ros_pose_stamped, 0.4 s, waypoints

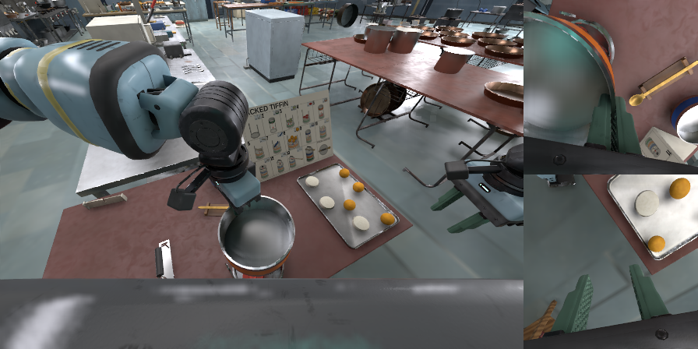R 310 -400 246, 0 0 -100, 100 4 0, 42. L 323 54 264, 0 0 -100, 77 64 0, 3. Base. Head 0 49. Camera 131 0 588, 66 0 -75, 0 -100 0
right_pose: {position: {x: 0.3099, y: -0.4003, z: 0.2459}, orientation: {x: 0.691, y: 0.722, z: 0.001, w: 0.001}}
right_gripper: {position: 0.0416}
left_pose: {position: {x: 0.3231, y: 0.0542, z: 0.2641}, orientation: {x: 0.427, y: 0.904, z: 0.001, w: 0.002}}
left_gripper: {position: 0.0034}
base: {forward: 0.0000, left: 0.0000, turn_left: 0.000}
head: {pan: 0.000, tilt: 0.849}

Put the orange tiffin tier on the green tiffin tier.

right_pose: {position: {x: 0.3098, y: -0.4004, z: 0.2458}, orientation: {x: 0.691, y: 0.722, z: 0.001, w: 0.001}}
left_pose: {position: {x: 0.3231, y: 0.0546, z: 0.1557}, orientation: {x: 0.427, y: 0.904, z: -0.001, w: 0.002}}
left_gripper: {position: 0.0002}
head: {pan: 0.000, tilt: 0.848}
